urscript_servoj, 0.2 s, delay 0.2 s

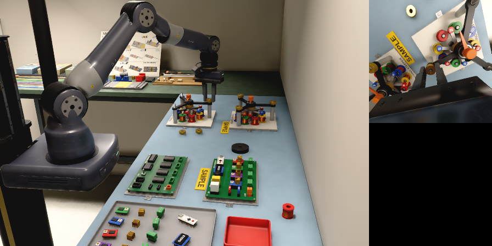R joints -47 56 51 0 73 153, 469 439 95, 0 0 -100, -96 28 0, 25. Torso joints 512. Base. Camera 570 -952 540, -14 92 -37, 99 14 -3
servoj([-0.8204, 0.9774, 0.8875, -0.0032, 1.2730, 2.6753])
rq_move(198)
set_torso([0.512])
set_base([0.000, 0.000, 0.0000])

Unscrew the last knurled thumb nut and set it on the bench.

servoj([-0.8193, 0.9783, 0.8855, -0.0020, 1.2742, 2.3515])
rq_move(255)
set_base([0.000, 0.000, -0.0001])
